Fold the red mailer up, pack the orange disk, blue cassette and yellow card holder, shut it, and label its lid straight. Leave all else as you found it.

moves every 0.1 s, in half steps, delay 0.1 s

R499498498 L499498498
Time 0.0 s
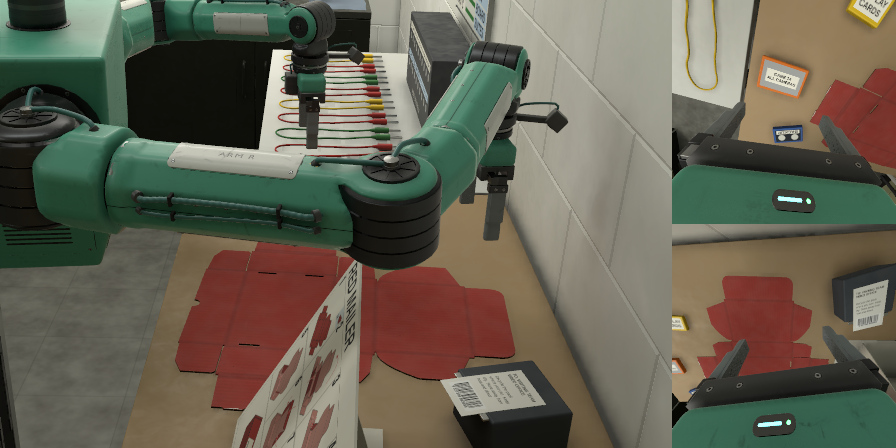C526 R552637545500600500516500401110e514594460 L489651663500600500516500401110e407608706

R499492498 L499492498
R497478497e501482504 L499478498e504484499
R497462497e501464502 L499462498e504464499
R497452497e501456504 L497452497e504456499
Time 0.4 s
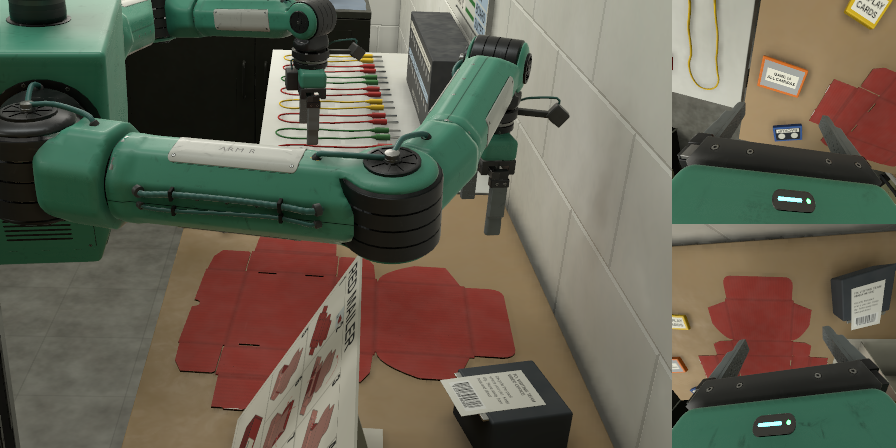C526 R553632545500600500516500401110e514590461 L489647663500600499516499401110e407604706

R497452497e501456504 L497450497e504458499
R499454498e501456504 L499454498e504458499
R500466498e501464504 L499464498e504464499
R499484498 L499482498e502482500
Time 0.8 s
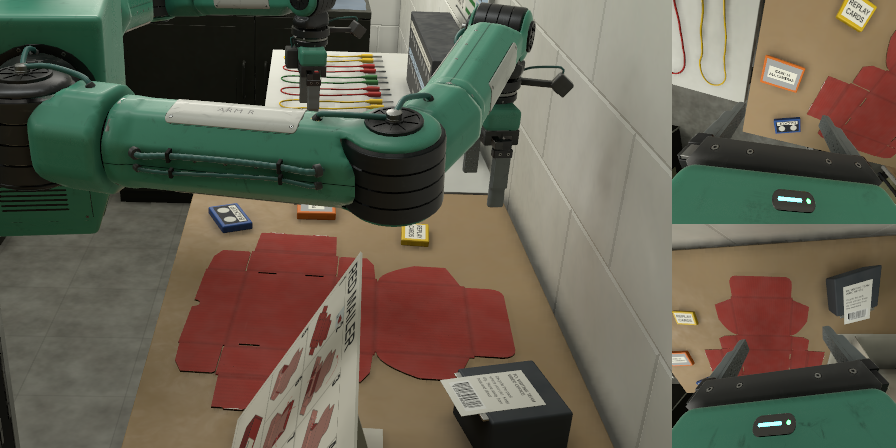C526 R553623545500600500516500401110e514581461 L489637663500600499516499401110e407594706

hold
hold
hold
hold
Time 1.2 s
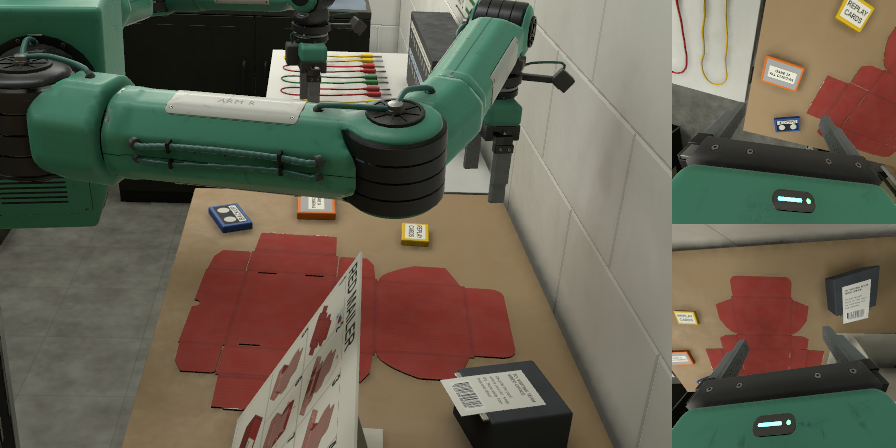C526 R553622545500600500516500401110e514580461 L489637663500600499516499401110e407594706

hold
B496501499
B488504497
B477508495
B467511493
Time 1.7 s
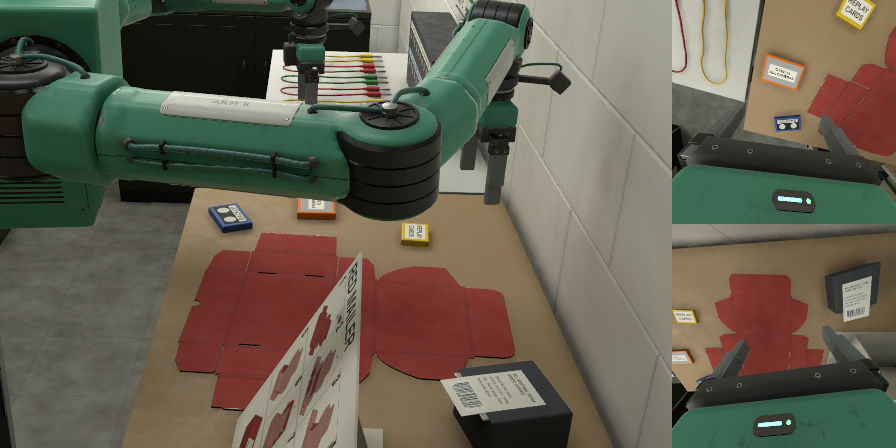C526 R548623544499600500515500401110e508580460 L486637662500600500515500401110e402593707

B458513491
B452516490
B445518488
B441520487
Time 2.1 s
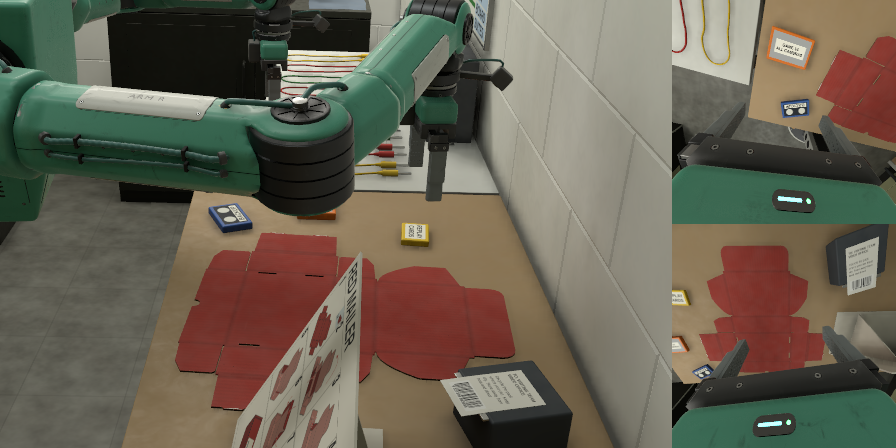C526 R526622543500600500512500401110e484580460 L467637663500600499512499401110e386593710

B439521487
B439521487
B437521486
L498498498 B441520487
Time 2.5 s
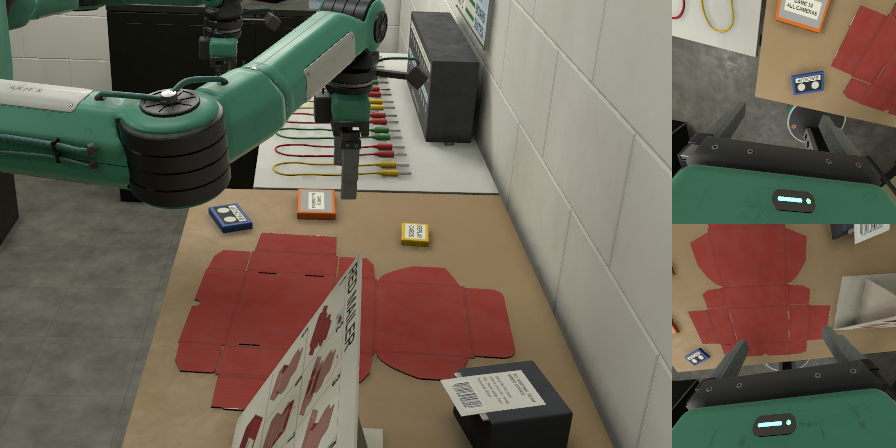C526 R497622543500600500508500400110e452580462 L443637665500600499508499400110e365594715

B445518488
B451516489
B458514491
B466511493
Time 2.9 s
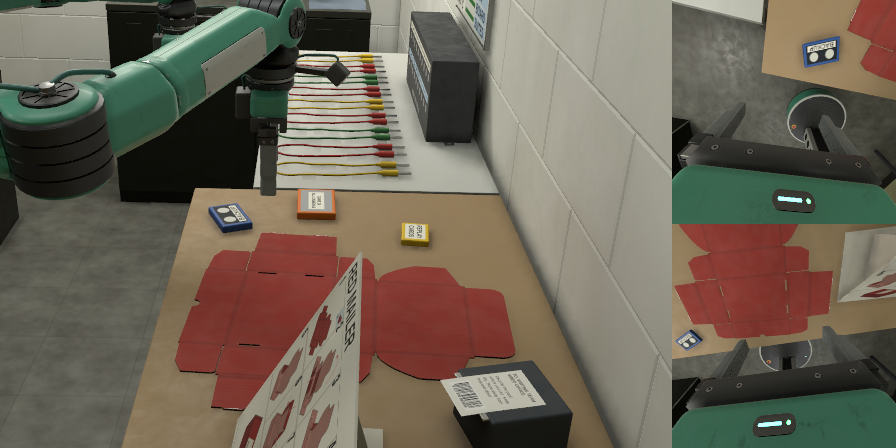C526 R474622543500600500505500400110e426580464 L424637667500600499504499400110e348594720

B476508495
B485505497
hold
hold
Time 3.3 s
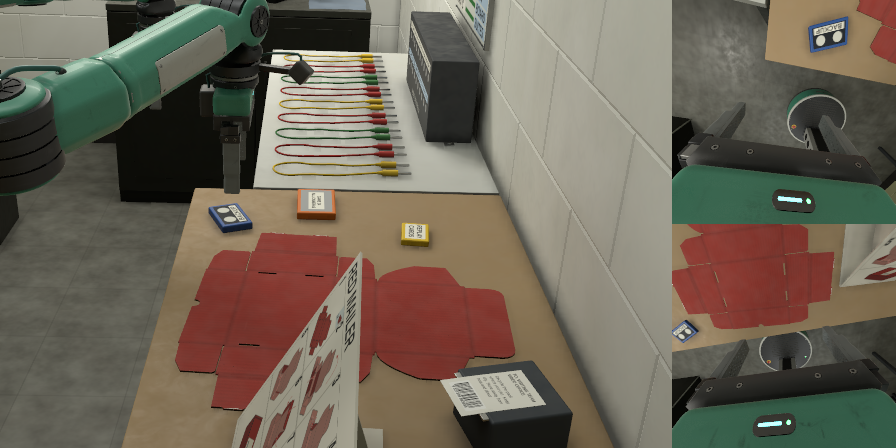C526 R466622544500600500504500400110e418580464 L418637668500600499503499400110e343594721

hold
hold
hold
hold
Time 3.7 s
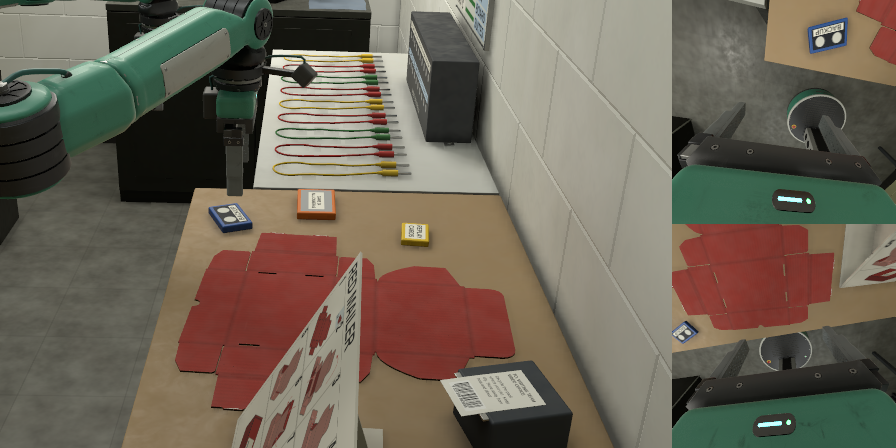C526 R467622543500600500504500400110e418580464 L418637668500600499503499400110e342594722

hold
hold
hold
hold
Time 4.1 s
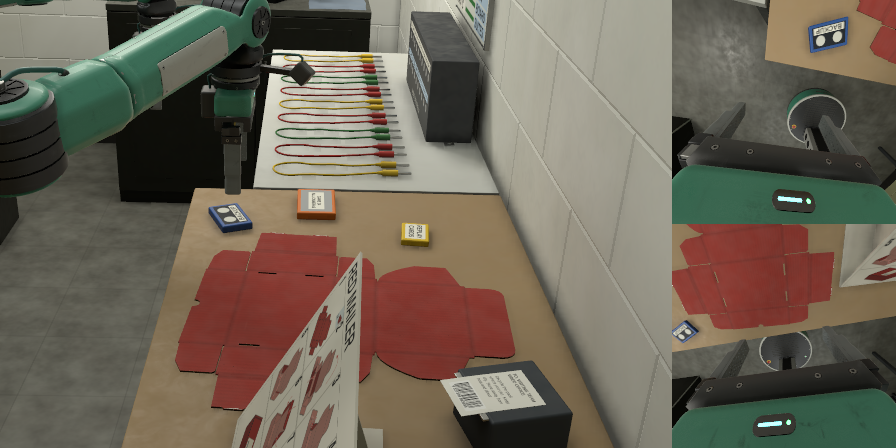C526 R467622543500600500504500400110e418580464 L418637668500600499504499400110e342594722

R507520507500500496500 L518508482489486505491
R522546517501502492500 L541520465476472511478
R539572529499504490500 L562532451468460516500
R548588534499504488500 L573536445462454517487
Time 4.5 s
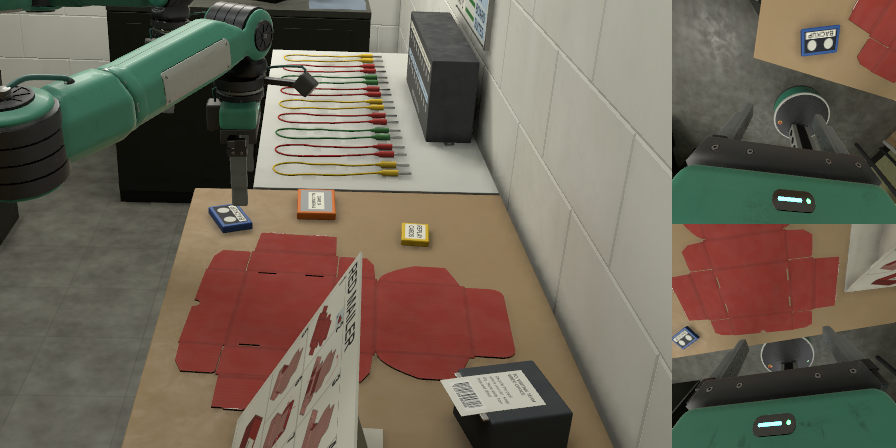C526 R472632547504600500502500400110e420584468 L427641662494598483523485404088e350599718

R548594538500504486500 L578536441460450517500
R548596538500504484500 L578534439460450517487
R546594538500504484500 L578532439460450517500
R548594536502504484500 L580532439460450517487
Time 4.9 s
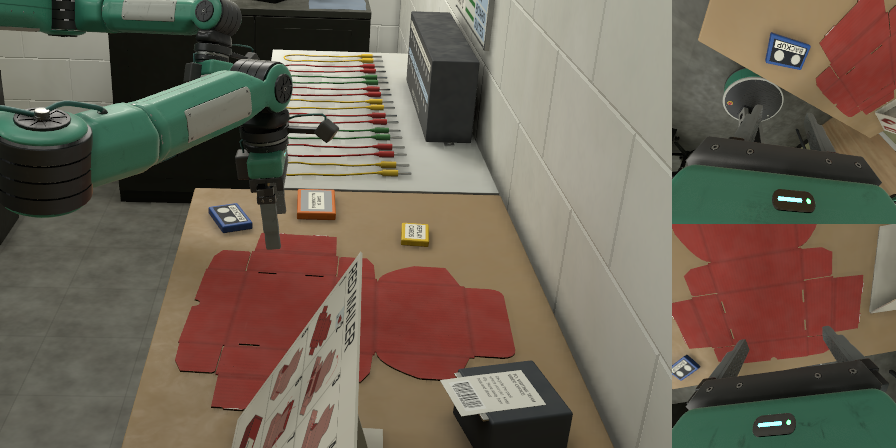C526 R483653556514599499499499400110e422594479 L445650649493587451559464428062e362610711

R550594536502504484500 L582532442460450517500
R548596536500504486500 L584532442459450519487
R537592529499504488500 L584530444460450517500e536548456
R524590519501502490500 L586530444460448517486
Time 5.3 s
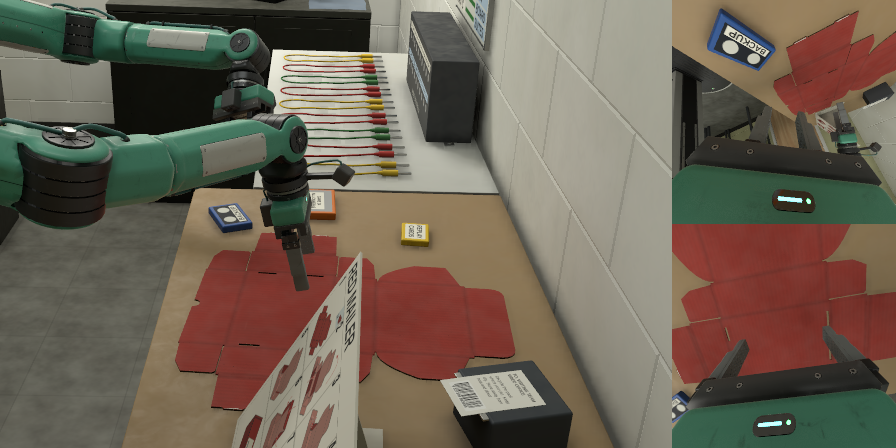C526 R493674564523597499496500400110e422604493 L463658637504567426585459468036e370621702

R511574507 L587528446460448517500
R502556500 L587530446460448517488
R498540498 L587530446460448517500
R498528498 L587532448460450517490
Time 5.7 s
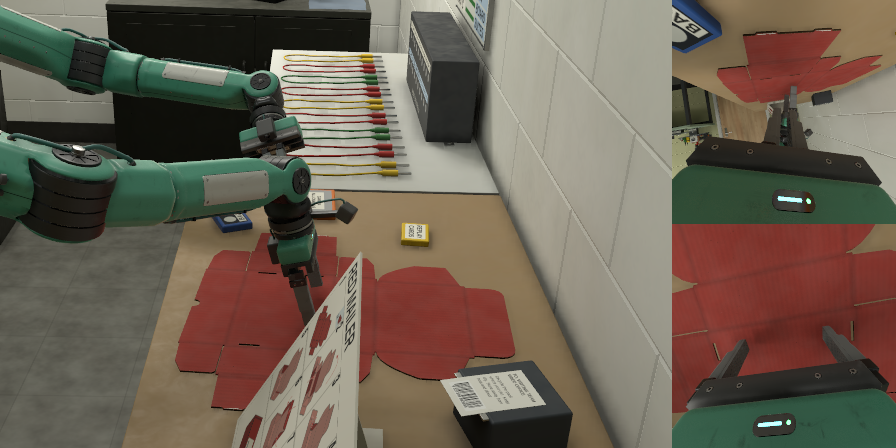C526 R495688566526597499496500400110e420611498 L483665626527544415594470514010e376633691

R498514498 L580542454464454516500
L565554460470462512500
L538560470483478506500e517536446
L513558479
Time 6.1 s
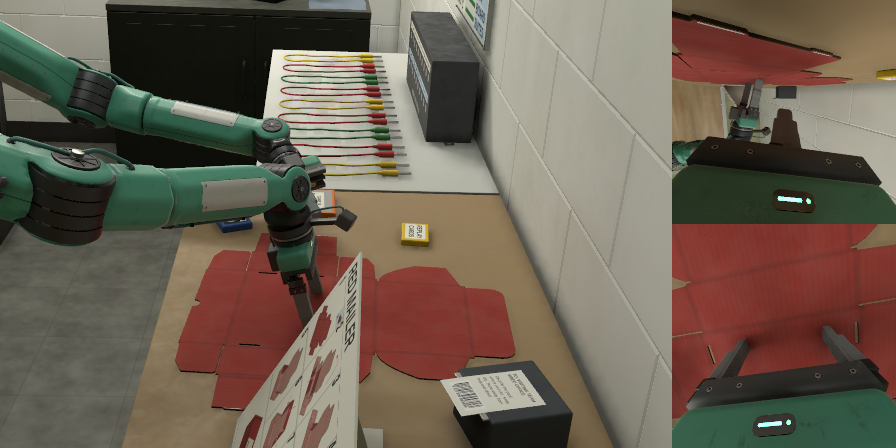C526 R495689566526597499496500400110e420612498 L496677617546529416589486543000e380643677

L503532490
hold
L498498500
L498498500500498500500
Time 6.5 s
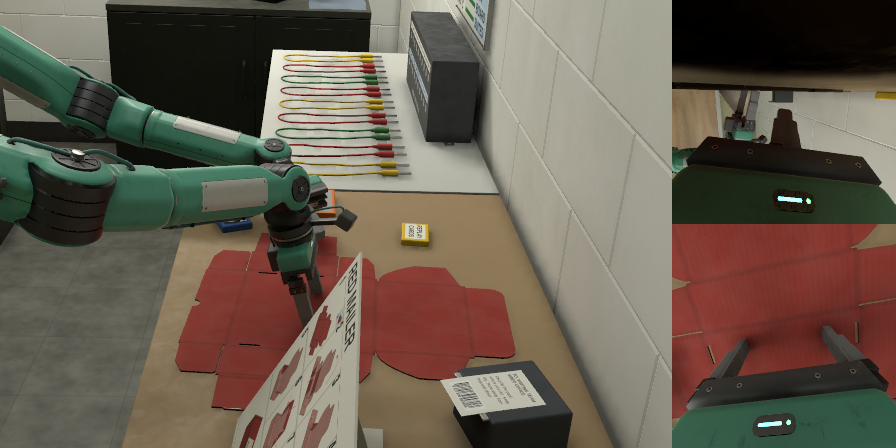C526 R495689566526597499496500400110e420612498 L497681616546529416589486544000e380645674

L498498498
hold
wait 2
L498496498
hold
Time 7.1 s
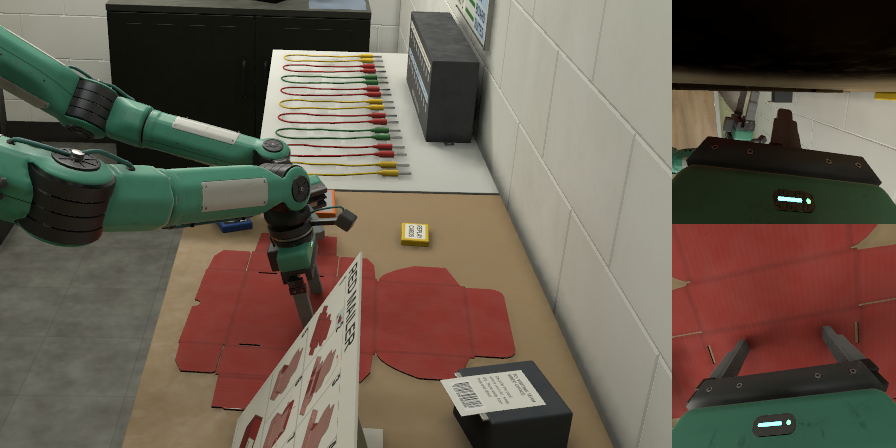C526 R495689566526597499496500400110e420612498 L496681616547529417588486545000e380645675

hold
L498498498
hold
L498498498
R485506494500498502500
R461506487498496504500
R440506480497492508500
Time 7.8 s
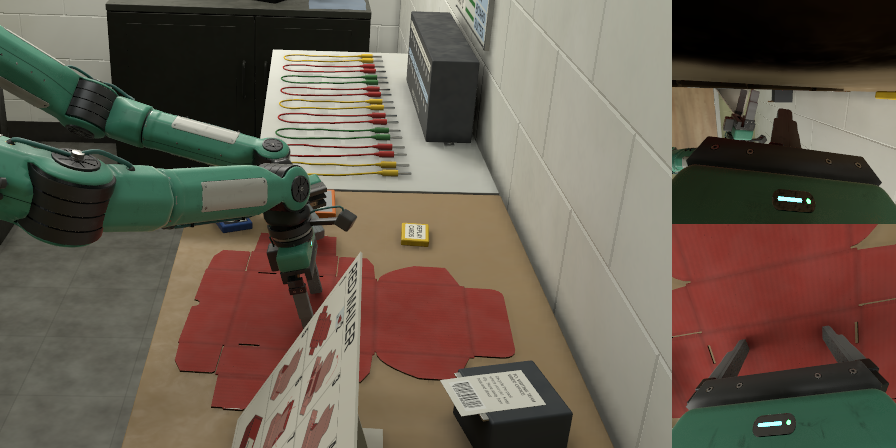C526 R493689565525597499497500400110e420612495 L497681616547529417588486545000e380645675

R429508475497490510500
R422508476497490512500
R422508480497492512500
R421508486497494512500
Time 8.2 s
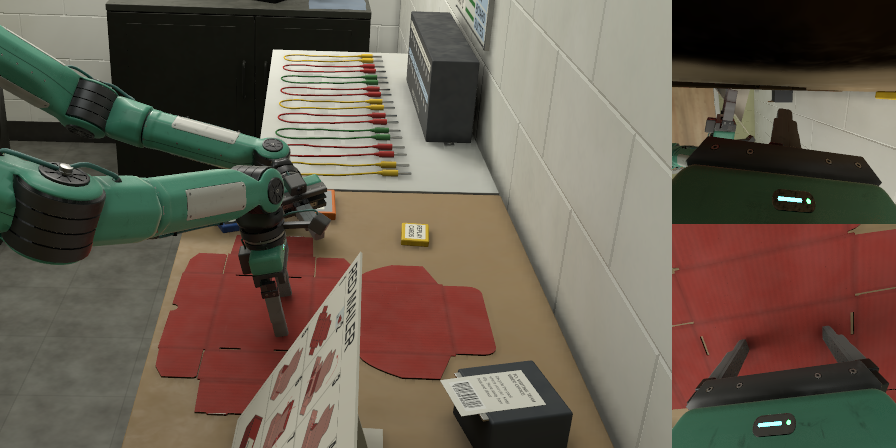C526 R479689561520598501502500400110e419612483 L496681616547529417588486545000e380645675

R421508490497496512500
R420508494497498512500
R420508494497498512500
R420508494497500512500
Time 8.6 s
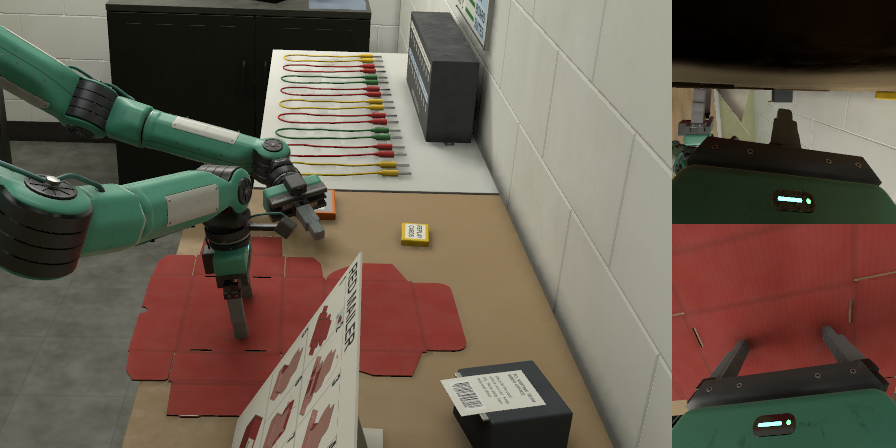C526 R463689560513599501504500400110e417612476 L496681616547529417588486545000e380645675

R420508494497500510500
R418508494499498510500
R420508494499498512500
R424508495499500512500e489520489
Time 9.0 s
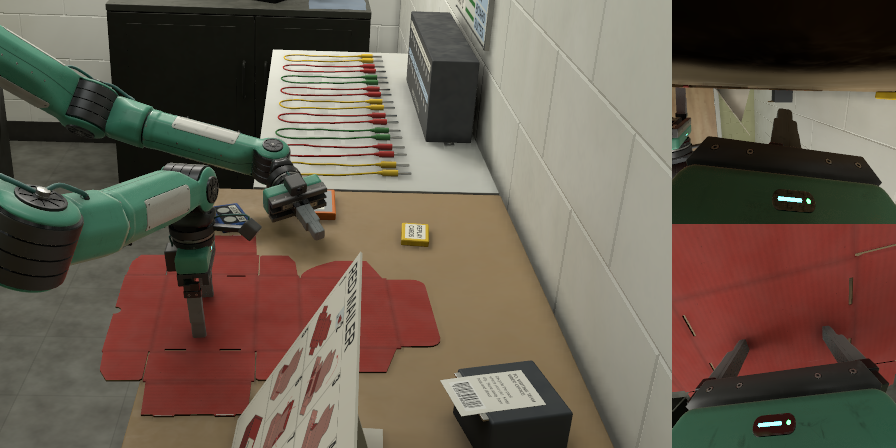C526 R447689559507600501504500400110e416613472 L496681616547529417588486545000e380645675

R502500498502500500500
R500498498
hold
hold
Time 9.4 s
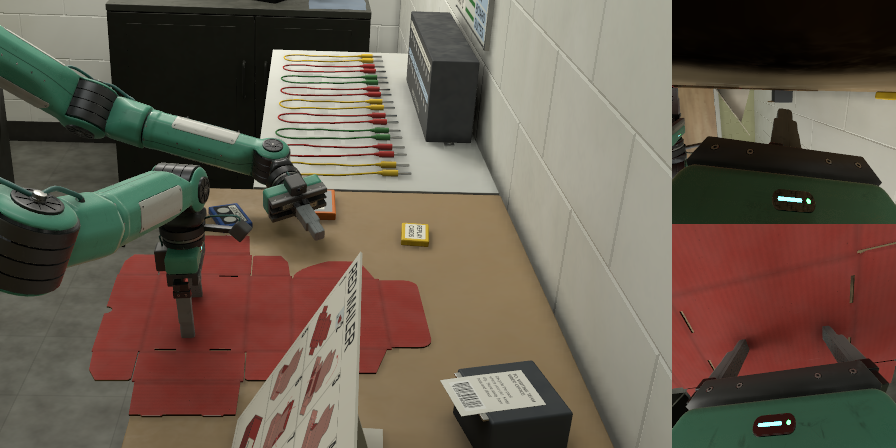C526 R447689559506600501505501400110e416613472 L497681616547529417588486545000e380645675

hold
R504484500500500502500
R510474501500500504500
R520486502499498506500
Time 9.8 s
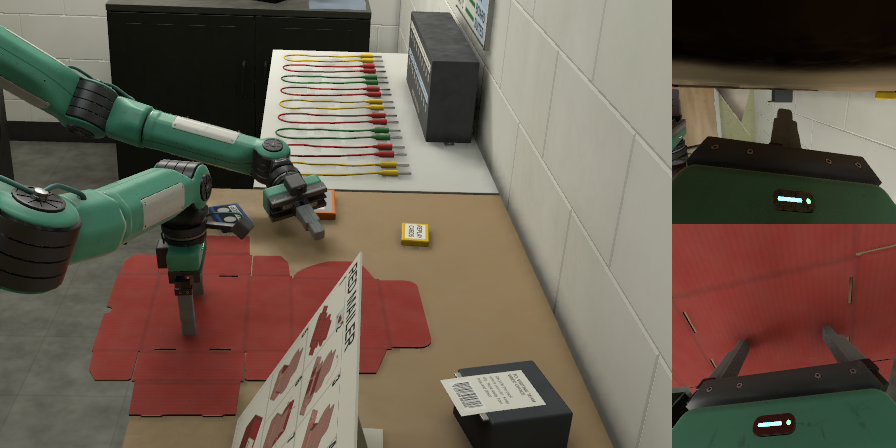C526 R448687560505600500505500400110e416612473 L496681616547529417588486545000e380645675

R524508503499498508500
R516520502499498506500
R500522500
R478514497
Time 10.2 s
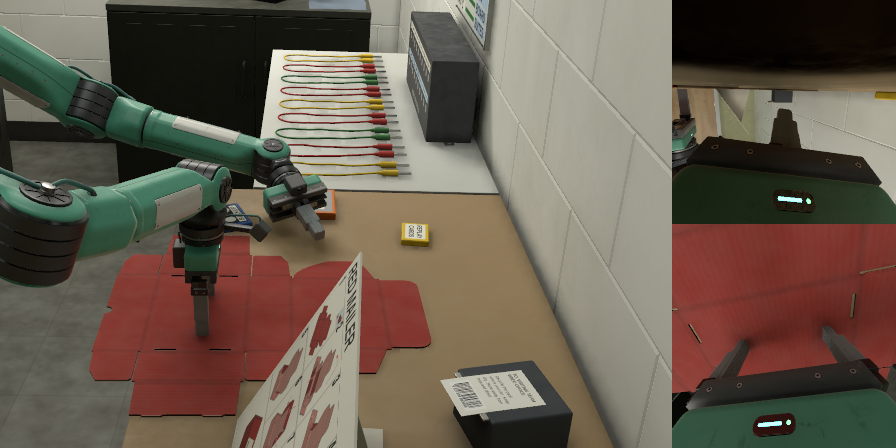C526 R452690560500600500506500400110e417613476 L497681616547529417588486545000e380645675

R456508495500502500500
R440508493
R435508492498504502500
R436508494
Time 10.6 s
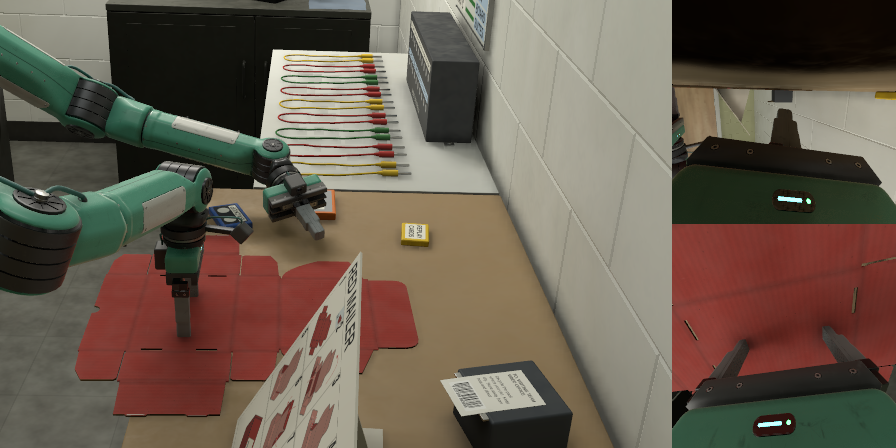C526 R442690560501600500504500400110e416614472 L496681616547529417588486545000e380645675

R446508493498502500500
R464508496
R482508496
hold
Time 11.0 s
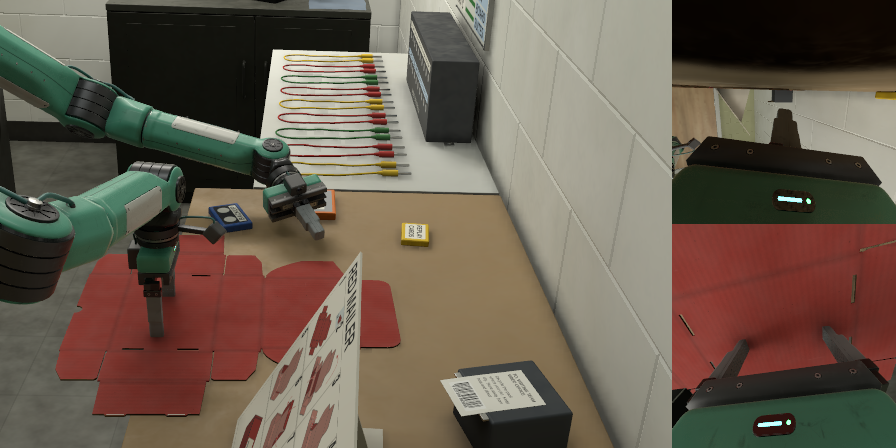C526 R435689559501600500503500400110e415614470 L496681616547529417588486545000e380645675

hold
R492508497499500490500 L504504500500498500500
R492510497499498476500 L508510503500496500500
R490510497500498466500 L506508501
R490512497500498464500
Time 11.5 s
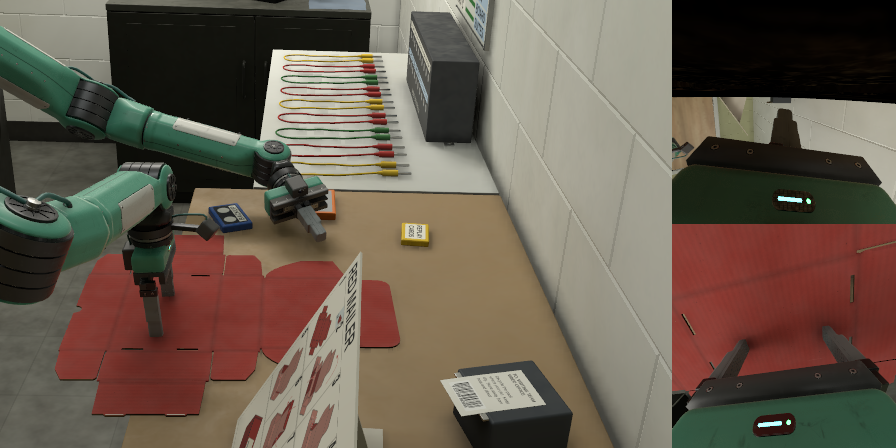C526 R435689559514599501503501400110e414614468 L498683616548529417588486546000e381646673

R491514495498500466500
R492514497499500472500
R492516497500500484500
hold
